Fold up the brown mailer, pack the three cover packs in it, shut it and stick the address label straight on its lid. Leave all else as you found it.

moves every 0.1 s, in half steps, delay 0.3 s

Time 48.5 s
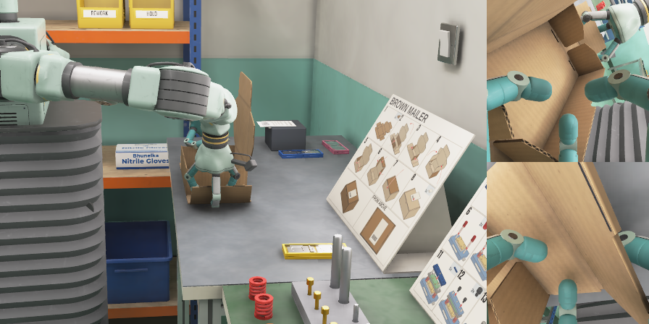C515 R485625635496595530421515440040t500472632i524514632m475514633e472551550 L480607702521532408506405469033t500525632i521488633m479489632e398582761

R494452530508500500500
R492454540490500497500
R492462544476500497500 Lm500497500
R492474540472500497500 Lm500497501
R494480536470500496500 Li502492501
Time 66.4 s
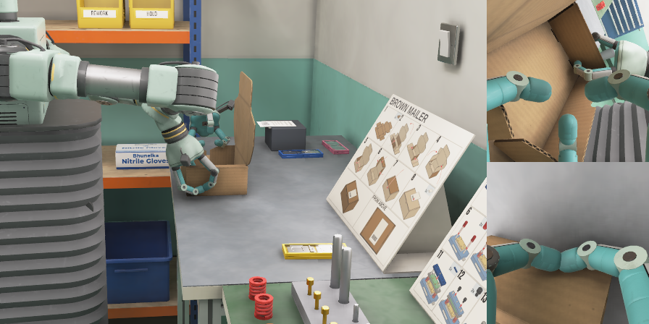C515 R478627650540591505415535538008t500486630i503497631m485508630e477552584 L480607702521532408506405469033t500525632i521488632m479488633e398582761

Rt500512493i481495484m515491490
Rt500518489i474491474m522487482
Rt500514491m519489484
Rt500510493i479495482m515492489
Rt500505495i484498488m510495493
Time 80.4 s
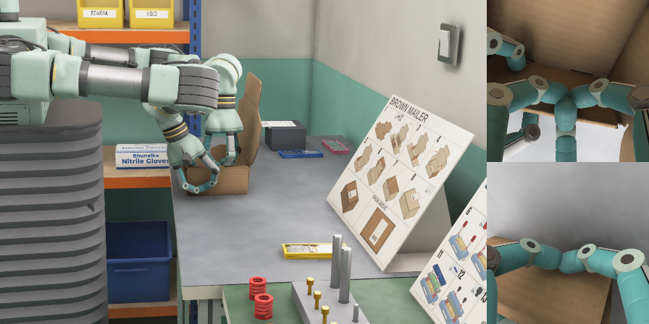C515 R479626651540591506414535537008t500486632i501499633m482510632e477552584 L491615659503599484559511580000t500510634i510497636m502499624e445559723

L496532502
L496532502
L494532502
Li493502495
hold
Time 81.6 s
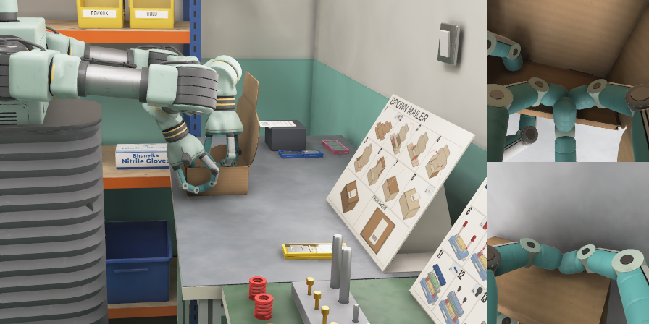C515 R479626651540591506414535537009t500486632i500499633m481511632e477552584 L492615659504598483560511580000t500508633i508496635m504500622e445560723

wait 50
R498498500t500499502i500501500m501499501 L496508502504498504500t500499498i495501495m492498509
Rt500490509i514509508m494503507 L496486502t500508501i504496497m483493512
Rt500478512i531519512m488507509 L498466502t500516501i513491497m476489511
Rt500475510i535521511m483510511 L496450506t500518500i515490497m474488510
L478444537t500513499i512493499m480489504
R494496498i520512504 L462448574504506500500m491495501
R494488498i519512503m497502501 L451452599510518501500i503499500
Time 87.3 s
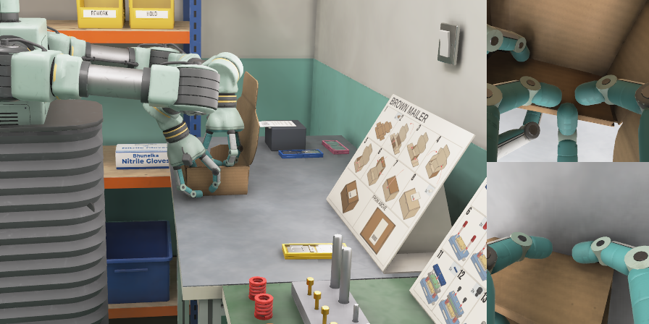C515 R479627651540591506414535537037t500471642i518510642m473515640e477552584 L492612660502599484559511580018t500519634i515491633m488493631e445558723

R496474496i520513503 L446456605514534501500m500500499
R494452494t500498500i519513502 L444460605518548499500
R494430494500498502500i513510501 L446464605518558499500t500499500
R498418500503484520500i498499500 L450472607516566499500
R506418508504466538500i492495500 L456482612512570501500
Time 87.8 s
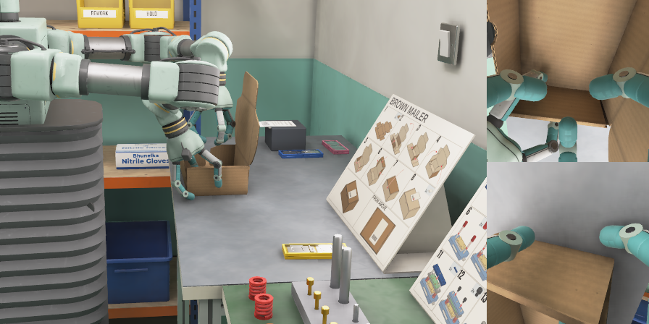C515 R479623651540591506414535537071t500458645i540522645m463522646e477550584 L483602678501600490569506572041t500529633i524485632m475486633e439548736

R510430535497452548500i491494500 L464492614508574500500
R509446565490444544500 L470500615504576500500
R505468590482444533500 L474508617500574498500
R503494598479448523500 L475514623496568498500
R501528586481460513500 L479520623492560496500
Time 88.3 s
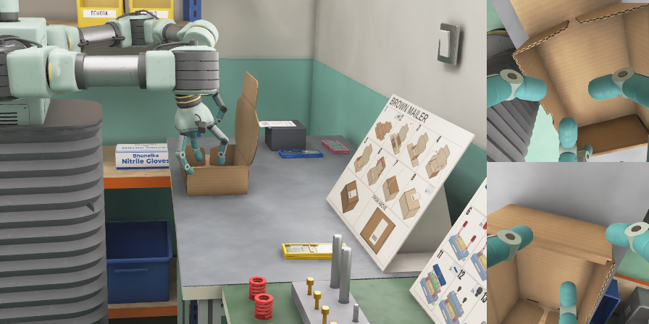C515 R479607654517598511403515518072t500457645i539523646m463522646e477541578 L473598703500600500596500527040t500528633i524485632m476486632e425538752

R505556564488474507500 L484528619490552495500
R506576540 L488540610488542495500
R509580523 L493550598488534495500
R505556512 L496564574492524498500
L495578550494516498500
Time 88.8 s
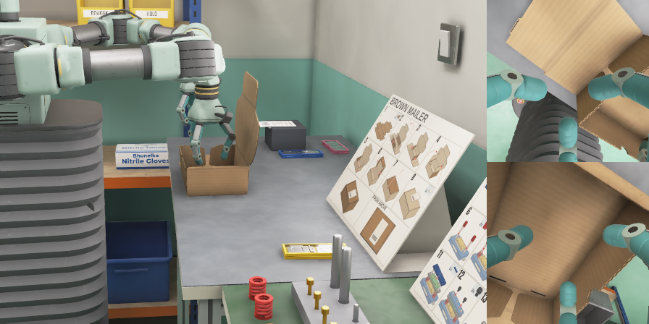C515 R480611673500600500401500485071t500457645i538522646m463522646e475539601 L469603731501600494598497479040t500528633i524485632m476486632e407538765

R498504500 L497586524
L498582508
L498556498
R498498498500498500500
hold
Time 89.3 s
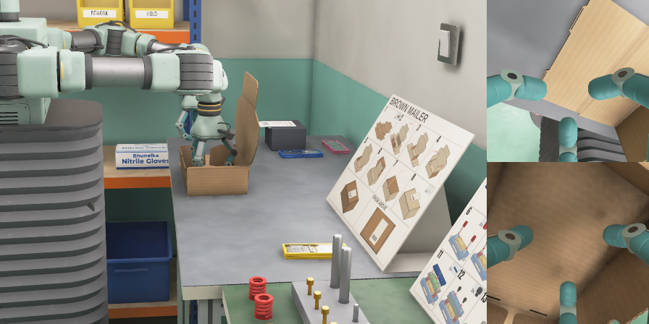C515 R481621676500600500401500484071t500457645i538522646m463522646e473547606 L469619744501599487594494465040t500528633i524485632m476486632e400546769

L498496498
hold
hold
hold
R498496496
hold
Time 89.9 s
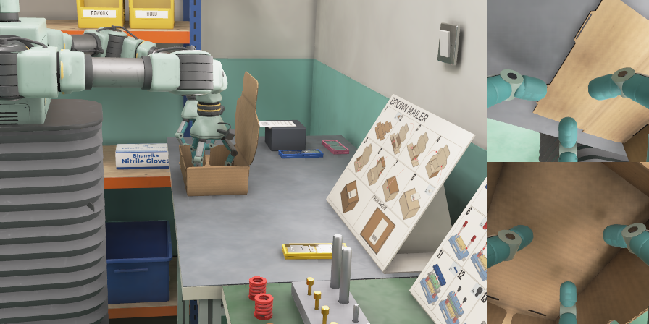C515 R481621676500600500401500483071t500457645i538522646m463522646e473547606 L468625744502599488594494465040t500528633i524485632m476486632e400550768

hold
R498498496
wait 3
R498514498500502500500 L500506496
R498530500 L502514496
R498542500 L502522496
R498538500 L502522496500502500500
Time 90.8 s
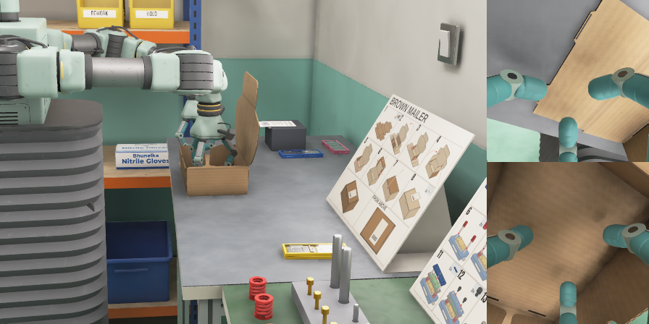C515 R481621675500600500401500483071t500457645i538522646m463522646e473547606 L469625744502599488594494465040t500528633i524485632m476486632e400550768

R498528498 L500518494
R498524496 L500510492
L501506488
Ri499500501m499500501 L503504484
L503500480
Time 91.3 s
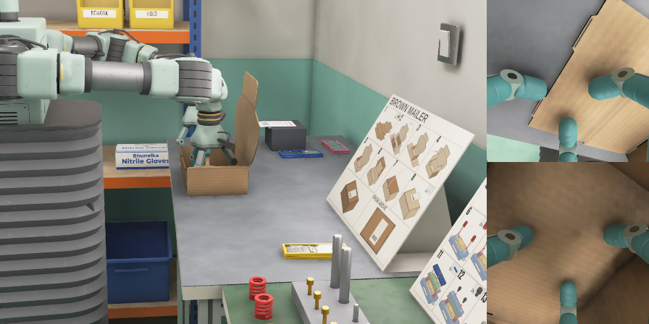C515 R481627676500600500401500484071t500457645i538522645m463522645e473551607 L469630743502599488593494465040t500528633i524485632m476486632e402552767

Rt500500501i498499502m498500502 L503500480
L503498482500500500500i499501501
Li497503501
L501496490496500500500i495504500
L500492492490500499500i494505499
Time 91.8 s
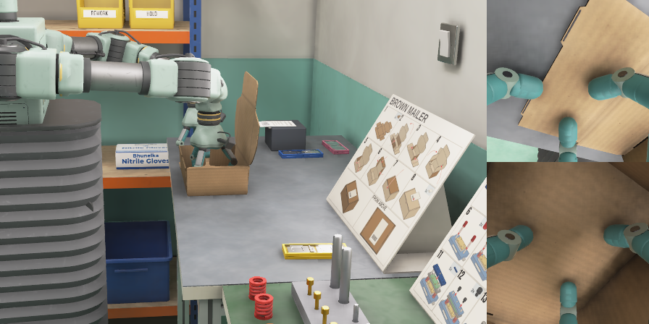C515 R481627676500600500401500484071t500457645i538522645m464522645e473551607 L469630741502599488593494465044t500528633i528483633m476486632e403553767

Ri497499502m497500502 L500486494482500497500i492506499
Rm497499502 L500480494476500495500i491506498
L500474496468500494500i490507497
L500470496464502494500i488508495
Rm496499502 L502468494464502494500i487508495
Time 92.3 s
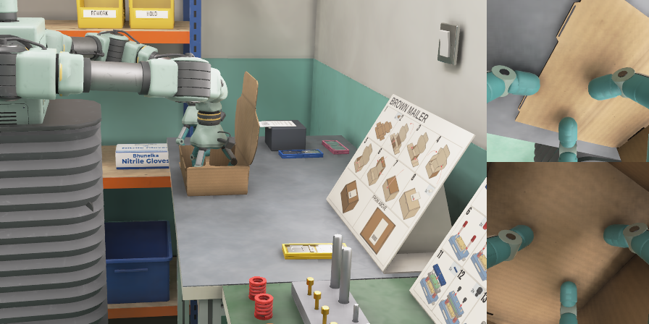C515 R481626676500600500401500484070t500457646i538522645m464522645e473551607 L469628740503598480593490466045t500528633i530482635m476486632e401553768

L503468488468500494500i486509494
L503470482474500497500i485509493
Ri496499501 L503472474482502497500i485510493
L506476466i485510493
Rm495500501 L506478458498502500500i486509495
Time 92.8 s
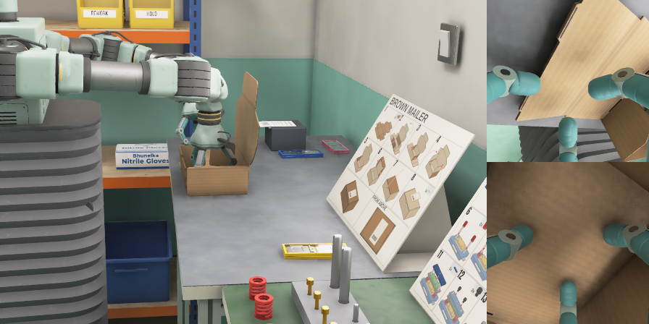C515 R481626676499600500401499484070t500457646i538522646m464522646e473551607 L470621741507591458593479470044t500528633i529483634m476486632e397554770

R498520496 L507486452504500502500i488508497
R498516496t500501500 L507494450510500503500i494505502
Rm495500501 L506502454514500503500i501501506
L506508456514502503500i506498509
L506514462512502503500i511496511
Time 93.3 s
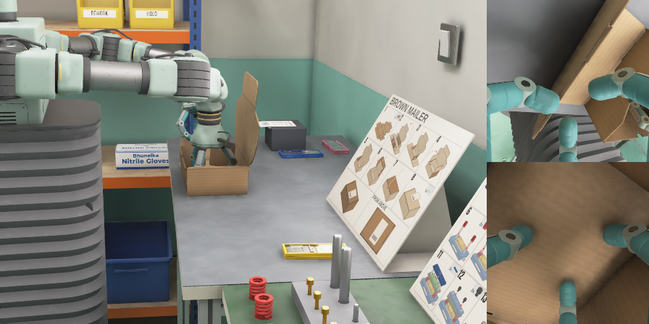C515 R481626675500600500401500484070t500457646i537522646m463521646e473551607 L471616734507591459593479470030t500528633i511493622m476486632e398552769

L504520470508500502500i514493511
L501524486508500502500i511494506
L498532500508500502500i509495504
L497538510
Ri498499501 L497536512500500500500
